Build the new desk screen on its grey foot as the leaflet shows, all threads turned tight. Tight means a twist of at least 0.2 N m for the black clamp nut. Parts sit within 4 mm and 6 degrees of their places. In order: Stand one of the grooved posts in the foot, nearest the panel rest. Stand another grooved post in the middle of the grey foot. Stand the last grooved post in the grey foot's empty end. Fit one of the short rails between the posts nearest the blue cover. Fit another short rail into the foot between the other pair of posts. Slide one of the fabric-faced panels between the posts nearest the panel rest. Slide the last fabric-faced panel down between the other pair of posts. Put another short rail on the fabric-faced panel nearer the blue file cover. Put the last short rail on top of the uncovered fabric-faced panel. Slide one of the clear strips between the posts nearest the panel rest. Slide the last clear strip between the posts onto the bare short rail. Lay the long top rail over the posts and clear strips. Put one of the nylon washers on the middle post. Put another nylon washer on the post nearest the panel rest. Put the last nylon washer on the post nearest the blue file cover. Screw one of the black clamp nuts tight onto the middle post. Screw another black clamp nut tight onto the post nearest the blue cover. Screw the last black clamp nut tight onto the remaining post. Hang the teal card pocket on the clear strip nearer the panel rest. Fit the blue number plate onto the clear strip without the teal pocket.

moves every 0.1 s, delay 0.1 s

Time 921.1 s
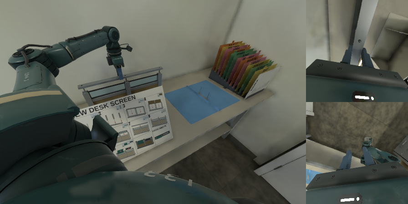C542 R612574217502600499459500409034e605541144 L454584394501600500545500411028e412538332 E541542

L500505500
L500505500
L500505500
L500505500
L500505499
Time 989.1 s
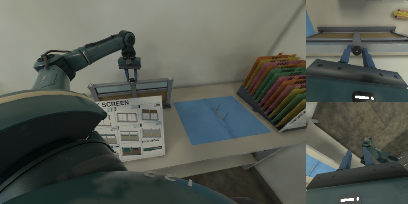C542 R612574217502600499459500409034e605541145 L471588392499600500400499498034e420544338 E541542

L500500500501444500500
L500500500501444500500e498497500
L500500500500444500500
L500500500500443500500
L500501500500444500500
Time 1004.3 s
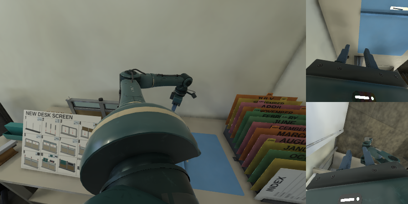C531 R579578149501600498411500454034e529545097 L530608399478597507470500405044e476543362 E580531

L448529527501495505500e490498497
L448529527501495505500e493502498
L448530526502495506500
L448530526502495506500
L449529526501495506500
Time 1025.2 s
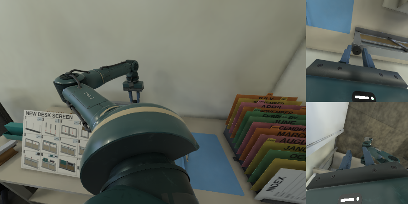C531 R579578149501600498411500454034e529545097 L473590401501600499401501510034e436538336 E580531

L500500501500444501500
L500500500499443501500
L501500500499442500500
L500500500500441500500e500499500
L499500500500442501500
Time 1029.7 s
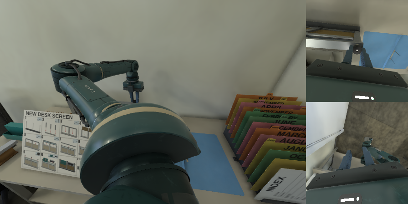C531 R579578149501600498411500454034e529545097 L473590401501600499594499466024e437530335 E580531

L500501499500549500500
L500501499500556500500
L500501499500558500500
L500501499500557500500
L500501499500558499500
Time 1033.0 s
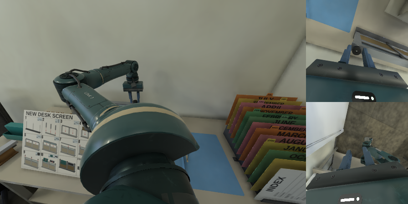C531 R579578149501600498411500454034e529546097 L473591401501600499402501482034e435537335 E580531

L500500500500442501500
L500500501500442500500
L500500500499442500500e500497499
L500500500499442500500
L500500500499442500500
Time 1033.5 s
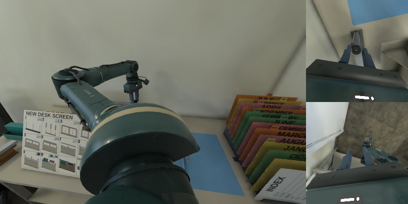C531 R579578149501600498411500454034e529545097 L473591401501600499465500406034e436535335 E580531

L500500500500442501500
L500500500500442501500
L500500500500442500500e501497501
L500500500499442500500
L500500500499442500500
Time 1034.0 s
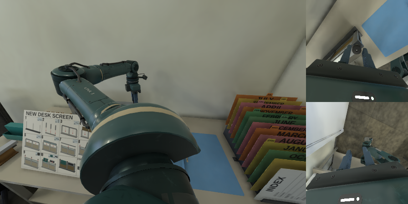C531 R579578149501600498411500454034e528546097 L473591401501600499554499416034e436532335 E580531

L500500500500442500500
L500499500500442501500
L500499500500442500500
L501500501500443500500
L500500500499442500500
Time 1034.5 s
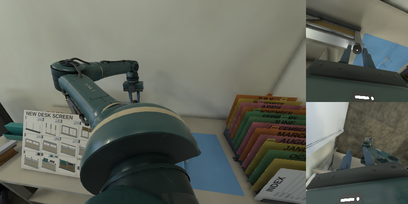C531 R579578149501600498411500454034e528545097 L473591401500600499600500505034e437529335 E580531

L500500500499443500500
L500500500500442500500
L500500500500442500500e502493499
L500500500500442500500
L500500500499441500500
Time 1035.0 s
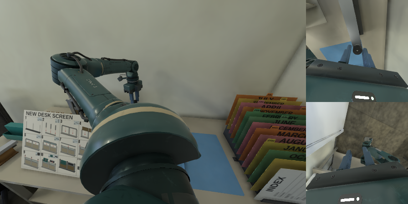C531 R579578149501600498411500454034e528545097 L473591401501600499547501588034e439524335 E580531

L500500500499442501500
L500500500500442501500
L500500500500445500500
L500499500500454500500
L500499500500468500487
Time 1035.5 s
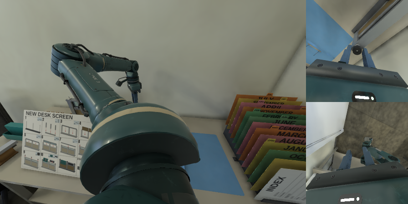C531 R579578149501600498411500454034e529545097 L473591401501600499450502587034e441518335 E580531

L500500500500493500500
L499501500500517500500
L500501499500538500492
L500501499500551500500
L500501499500557500500
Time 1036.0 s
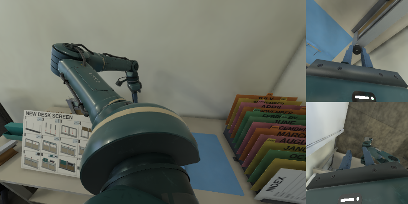C531 R579578149501600498411500454034e529545097 L473591401501600499466501594025e441518335 E580531

L500501499500558500504
L500501499500558500500
L500501499500556499500
L500501499500544499500
L500501499500530500500
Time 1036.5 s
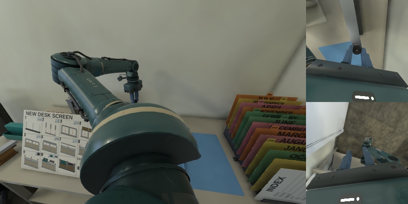C531 R579578149501600498411500454034e529545097 L473591401501600499561500579025e439523335 E580531

L500501499500521500500
L500501499500520500500
L500501498500520500500
L500501498500522500500
L500501498500534500500e497509500
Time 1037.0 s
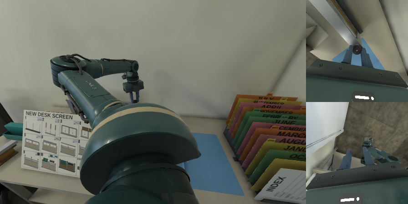C531 R579578149501600498411500454034e529545097 L473591401501600500586500550025e438526335 E580531

L500501498499549500500
L499501498499557500500
L499501498500559500500
L499501498500559500500
L499501498500559500500
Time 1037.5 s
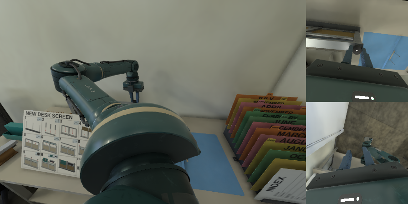C531 R579578149501600498411500454034e528545097 L473591401501600500589499455025e437530335 E580531

L499501498499558500500
L499501498500559500500
L499501499500559500500
L499501499500558500500
L499502499500559500500
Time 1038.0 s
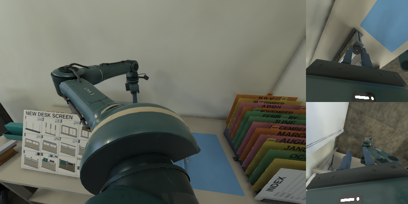C531 R579578149501600498411500454034e529545097 L473591401501600500517500401025e436533335 E580531

L499502499500555500500
L499502499500543500500
L499501499500529500500
L499501499500521500500
L499501499500519500500
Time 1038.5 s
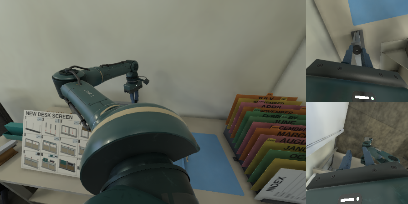C531 R579578149501600498411500454034e529545097 L473591401501600499444500417025e436535335 E580531

L499501499500519500500
L499502499500522500500
L499502499500535500500
L499502499500548500500
L499502499500555500500e499507500
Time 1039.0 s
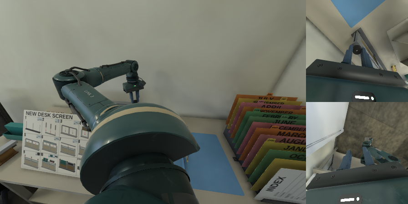C531 R579578149501600498411500454034e529545097 L473591401501600499412501453025e436536335 E580531

L499502499501556500500
L499502499500547500500
L499502499500535500500
L499502499500520500500
hold
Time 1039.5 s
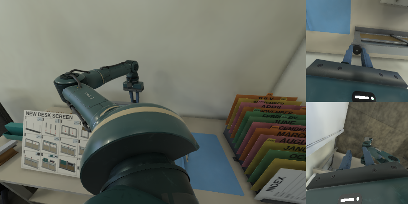C531 R579578149501600498411500454034e528545097 L473591401501600500405501532025e436538336 E580531

hold
hold
L500500500500500500500
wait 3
L499501499499488500510
L499501499499476500509
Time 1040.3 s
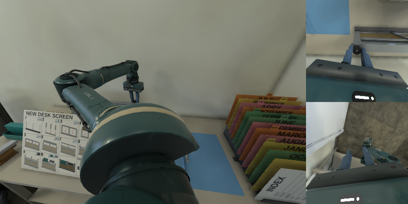C531 R579578149501600498411500454034e529546097 L473591401501600500405501532025e436538335 E580531

L500501499499462500500
L500500500500452501500
L500500500500447501500
L500500500500444500500
L500500500500445500500
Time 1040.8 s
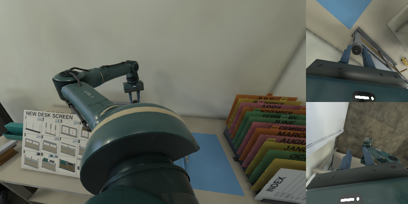C531 R579578149501600498411500454034e529545097 L473591401501600499410500457034e436536335 E580531

L500500500499445500500
L500500500499446500500e501498501
L500500500500445500500
L500500500500445501500
L500500500499445501500
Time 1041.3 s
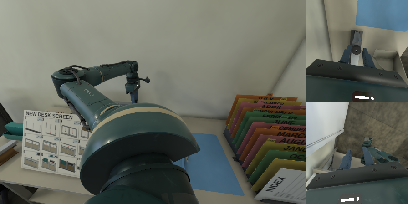C531 R579578149501600498411500454034e529545097 L473591401501600500486500401034e436534335 E580531

L500500500499446500500
L500500500500445500500
L500500500500445500500
L500500500500444500500
L500500500500445500500
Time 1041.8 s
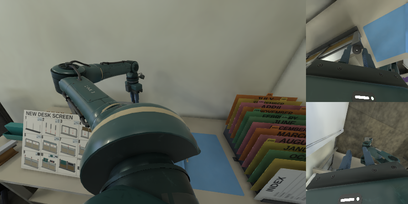C531 R579578149501600498411500454034e529545097 L473591401500600499575499433034e437531335 E580531

L500500500499446500500e502496501
L500500500499446500500
L501500500500445500500
L500499500500445501500
L500500500499446500500
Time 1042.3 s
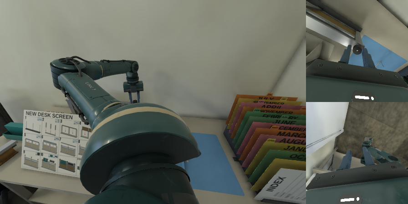C531 R579578149501600498411500454034e529545097 L473591401500600499594500534034e438526335 E580531

L500500500499446500500
L500500500500445500500
L500499500500444501500
L500500500500447500500
L500500500500456500500
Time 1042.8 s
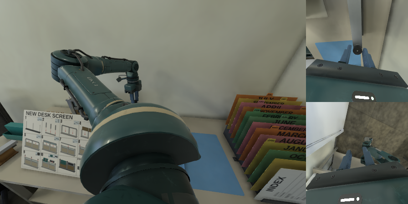C531 R579578149501600498411500454034e529545097 L473591401500600499533501594034e440522335 E580531

L500500500500470500487
L500500500500493500500
L500500500500516500500
L500500499500537500492
L500500499500549500500
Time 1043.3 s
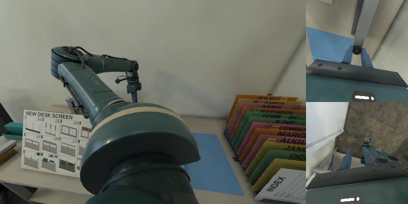C531 R579578149501600498411500454034e529545097 L473591401501600499516501599025e440520335 E580531

L500500499500555500500
L500500499500556500504
L500500499500556500500
L500500499500556499500
L500500499500556499500
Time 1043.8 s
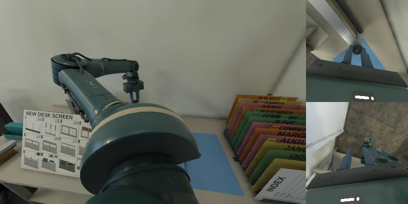C531 R579578149501600498411500454034e529545097 L473591401500600499590500545025e439525335 E580531

L499500499500554500500
L499500499500542500500e497509500
L499500499500528500500
L499500499500521500500
L499500499500519500500
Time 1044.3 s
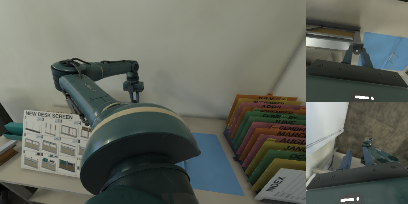C531 R579578149501600498411500454034e528545097 L473591401500600499596499471025e437529335 E580531

L499500499500519500500
L499500499500521500500
L499500499500534500500
L499500499500547500500
L499500499500554500500
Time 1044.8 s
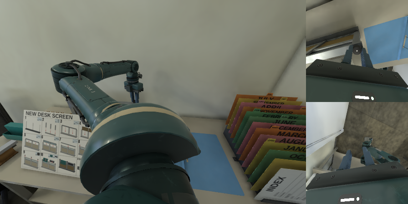C531 R579578149501600498411500454034e528545097 L473591401501600499575499434025e437530335 E580531

L499500499500553500500
L500500500500487500500
hold
L501500500500475500490
hold
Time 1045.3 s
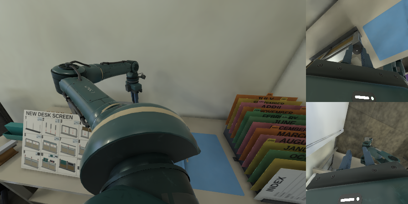C531 R579578149501600498411500454034e529545097 L473591401501600500562499422025e437531335 E580531

L500500500
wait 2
L500500500500502500500
L500500500500508500500
L500500500500513500500
hold
L500500500500504500500
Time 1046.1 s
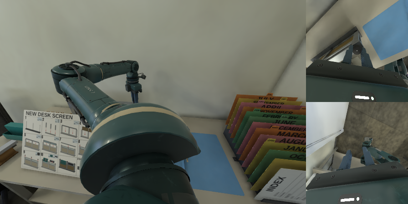C531 R579578149501600498411500454034e529545097 L473591401500600500556499417025e437531335 E580531

hold
hold
L500500500500506500500
L500500500500511500500
L500500500500513500500
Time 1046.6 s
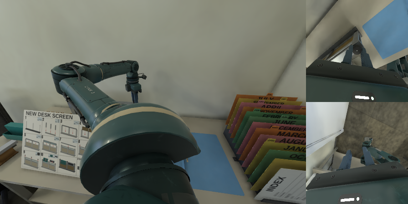C531 R579578149501600498411500454034e529545097 L473591401500600500552499414025e437531335 E580531

L500500500500512500500
L500500500500508500500
hold
hold
L500500500500508500500
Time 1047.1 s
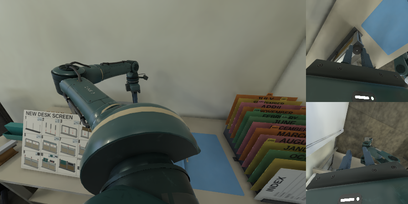C531 R579578149501600498411500454034e529545097 L473591401500600500538499408025e437532335 E580531

L500500500500514500500
L500500500500512500500
hold
hold
L500500500500507500500
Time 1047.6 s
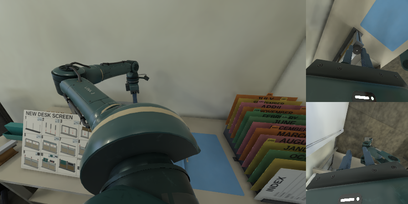C531 R579578149501600498411500454034e529545097 L473591401500600499525499403025e436532335 E580531

L500500500500513500500
L500500500500517500500
L501500500500516500500
L500500500500510500500
hold
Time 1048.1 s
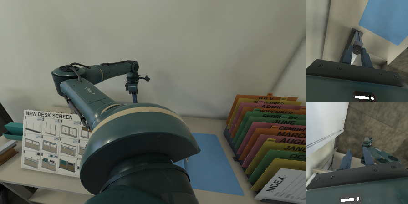C531 R579578149501600498411500454034e529545097 L473591401500600499505499400025e436533335 E580531

hold
L500500500500506500500
L500500500500512500500
L500500500500516500500
L500500500500516500490
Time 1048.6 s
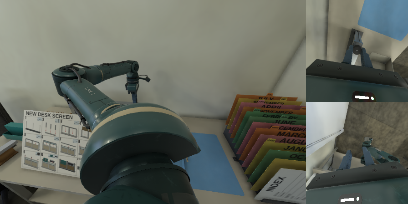C531 R579578149501600498411500454034e529545097 L473591401500600499494499400024e436533335 E580531

L500500500500517500500
L500500500500517500500
L500500500500517500500
L500500500500516500500
L500500500500511500500
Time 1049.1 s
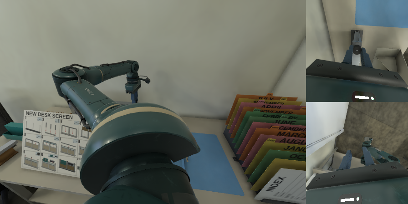C531 R579578149501600498411500454034e529545097 L473591401500600499467500406023e436534335 E580531

hold
hold
L501500499500501500516
hold
L500500500
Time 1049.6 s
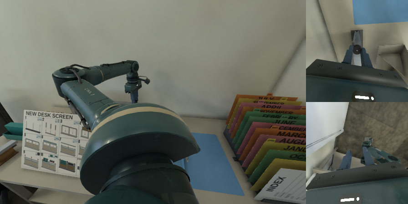C531 R579578149501600498411500454034e529545097 L473591401500600499459500409027e436534335 E580531

hold
hold
hold
L500492500500500500504
L500484500500499500500
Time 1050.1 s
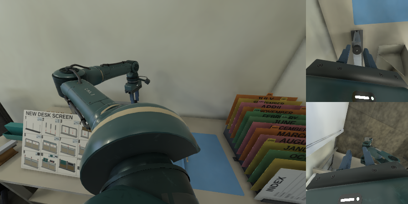C531 R579578149501600498411500454034e529545097 L473591401500600499458499409040e436534335 E580531

L500479500500493500500
L500478500500486500500
L499479500500482500500
L499482500500480500500
L500487501500483500500
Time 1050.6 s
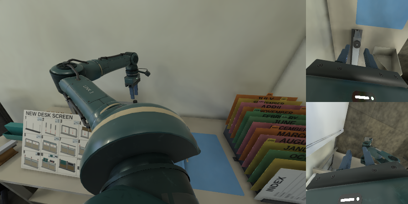C531 R579578149501600498411500454034e529545097 L473580401500600500478500403044e437530335 E580531

L500491501500489500500
L500496500500495500500
L500499500
hold
hold
B498501500
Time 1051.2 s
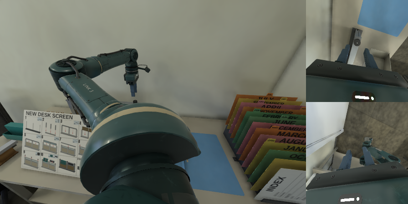C531 R579578149501600498411500454034e529545097 L473577401500600500492500400044e437528335 E580531

B491503500
B480506500
B468510500
B458513500
B450516500
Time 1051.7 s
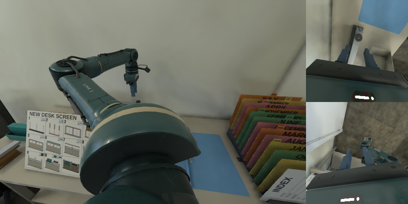C531 R579578149501600498411500454034e526545098 L473577401500600500492500400044e435528336 E580531

B444518500
B439520500
B435521500
B433521500
B434521501
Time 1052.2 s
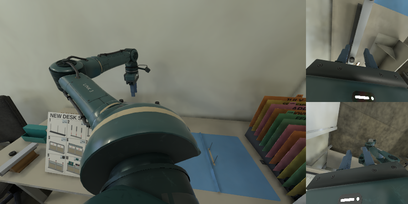C531 R579578149501600498411500454034e528545097 L473577401500600500491500400044e437528335 E580531

B436520501
B441519500
B447517500
B454515500
B463512500
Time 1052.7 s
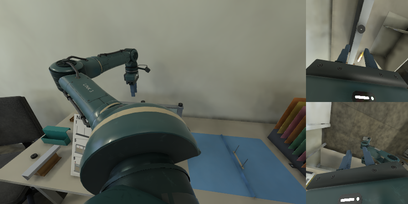C531 R579578149501600498411500454034e529545097 L473577401500600500491500400044e438528335 E580531

B472509500
B483505500
B493502501
B500500506
B501500516
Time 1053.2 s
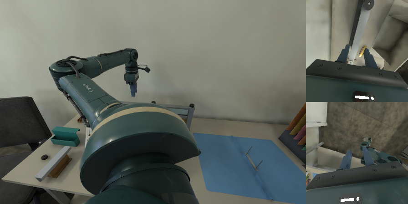C531 R579578149501600498411500454034e529546097 L473577401500600500491500400044e438528335 E580531

B500500529
B499500541
B500500550
B500500558
B500500567
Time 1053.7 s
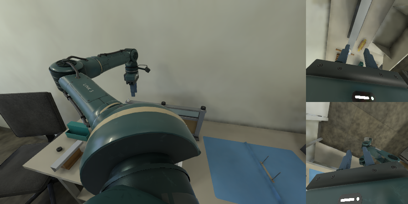C531 R579578149501600498411500454034e529545097 L473577401500600500492500400044e438528335 E580531

B499500574
B500500578
B500500581
B500500582
B500500582
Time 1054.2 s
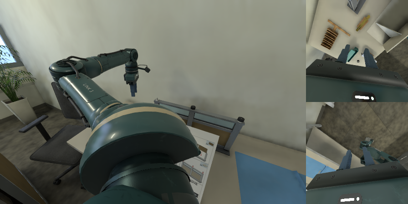C531 R579578149501600498411500454034e532545098 L473577401500600500492500400044e434528333 E580531

B500500580
B500500576
B500500571
B500500564
B500500554
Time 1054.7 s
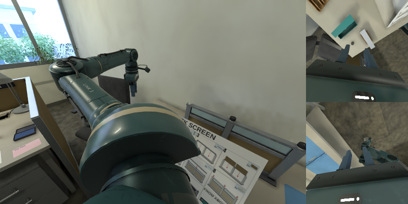C531 R579578149501600498411500454034e529545097 L473577401500600500492500400044e437528335 E580531

B500500545
B500500534
B500500523
B500500512
hold
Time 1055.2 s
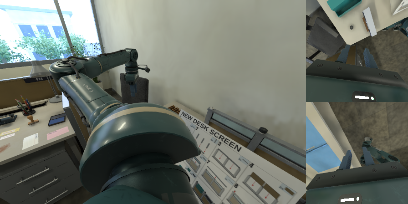C531 R579578149501600498411500454034e529545097 L473577401500600500491500400044e437528335 E580531

hold
hold
hold
hold
E488501
E463504
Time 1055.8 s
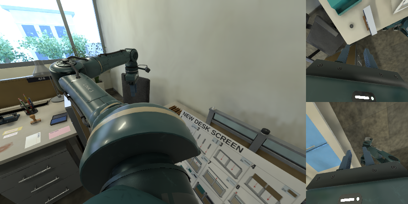C531 R579578149501600498411500454034e529545097 L473577401500600500492500400044e437528335 E580531

E432507
E413509
E415509
E438507
hold
